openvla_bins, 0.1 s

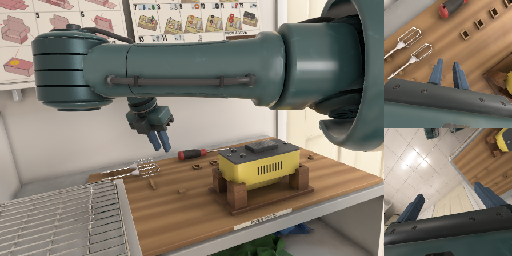R 481 -215 579, 9 97 25, -98 4 18, 110. L -83 50 719, 27 79 55, 87 4 -49, 22. Base. Camera 1213, -9 -97 -25

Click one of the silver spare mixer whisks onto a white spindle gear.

128 128 128 128 128 128 255 121 129 134 128 95 119 52 128 128 128
